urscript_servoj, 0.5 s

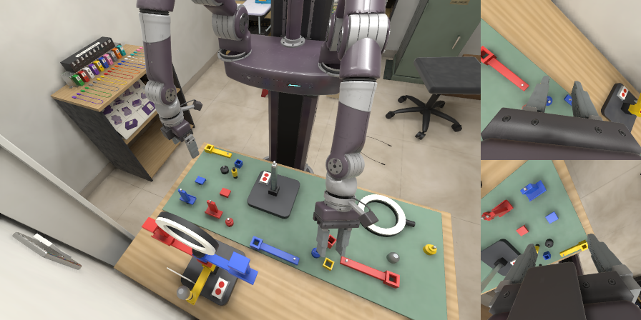R joints 5 35 16 105 0 23 14, 435 -221 198, 0 0 -100, -33 -94 0, 94. L joints 12 21 88 33 44 0 157, 577 304 151, 61 14 -78, 47 -85 22, 42. Torso joints 832. Base. Camera 809 227 765, -53 -33 -78, -41 90 -11
servoj([0.0875, 0.6141, 0.2831, 1.8406, 0.0018, 0.4050, 0.2453]) # right
rq_move(0) # right
servoj([0.2166, 0.3643, 1.5409, 0.5702, 0.7719, -0.0077, 2.7316]) # left
rq_move(142) # left
set_torso([0.832])
set_base([0.000, 0.000, 0.0000])

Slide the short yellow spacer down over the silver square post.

servoj([0.0876, 0.5729, 0.4031, 1.7624, 0.0015, 0.4039, 0.2455]) # right
servoj([0.1331, 0.9646, 0.5584, 1.1561, 1.8130, -0.2398, 2.1883]) # left
set_torso([0.840])
set_base([0.000, 0.000, 0.0002])
